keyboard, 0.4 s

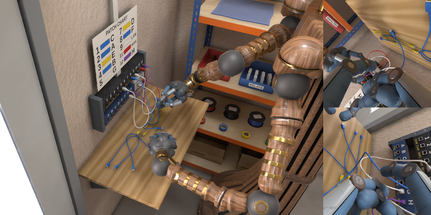R 43 1035 1193, -79 36 -49, -60 -32 73, 0, tips 0 17 155, 22 0 179, 0 -23 112, -22 0 179. L 64 1090 1021, 5 34 94, -1 94 -34, 0, tips 0 -21 147, 15 0 179, 0 24 105, -15 0 179. Base. Camera 1254, 3 66 75, 100 -5 0

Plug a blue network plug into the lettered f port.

R> a13 f6 s8 thumb 0 0 -3
